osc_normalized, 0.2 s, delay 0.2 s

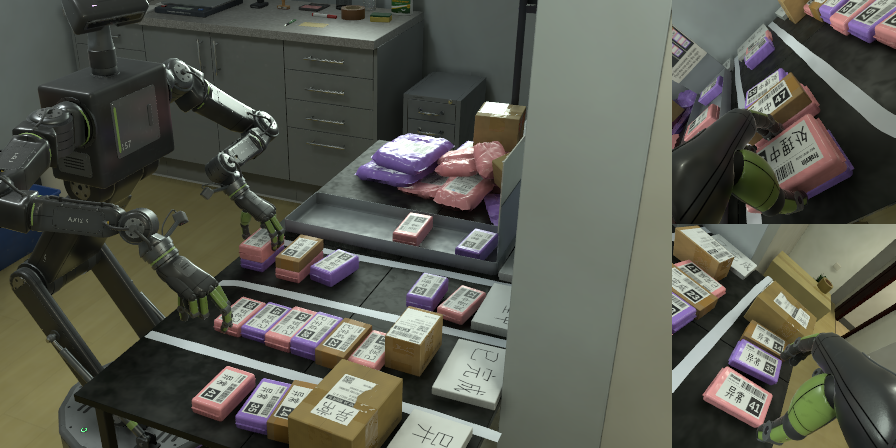R 558 -395 187, 8 1 -100, 100 2 8, 84, tips 15 -2 124, 24 96 125, 6 96 125, -10 40 66, -21 39 60. L 352 136 53, 7 1 -100, -100 -2 -7, 66, tips 16 -8 124, 23 -88 126, 6 -88 125, -10 -40 64, -21 -39 57. Base. Camera 1416 -1481 1073, -41 79 -45, 89 45 -2

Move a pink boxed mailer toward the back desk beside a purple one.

[0.000, 0.000, 0.000, 0.000, 0.000, 0.000, -0.75, 0.000, 0.000, 0.000, 0.000, 0.000, 0.000, 0.000, 0.000, 0.000, 0.000, 0.000, 0.000, 0.000, 0.000, 0.000, 0.004, -0.004, 0.051, 0.000, 0.000, 0.000, -0.05, 0.000, 0.000, 0.000, 0.000, 0.000, 0.000, 0.000, 0.000, 0.000, 0.000, -0.002, -0.009, 0.000, 0.000, 0.000, 0.000, 0.000, 0.000]
